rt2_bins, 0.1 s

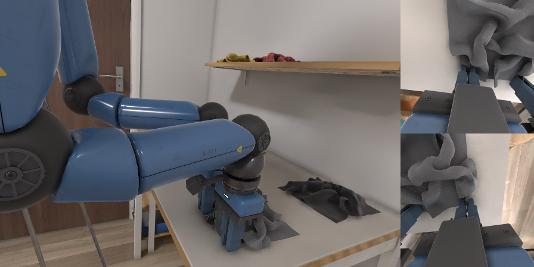R 382 -136 14, 1 3 -100, 0 -100 -3, 9. L 390 -3 13, 1 -2 -100, 0 -100 2, 8. Base. Camera 134 -460 336, 43 87 -25, 90 -42 8

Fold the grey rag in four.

0 128 128 130 128 128 128 234 128 129 130 128 128 128 233 128 128 128
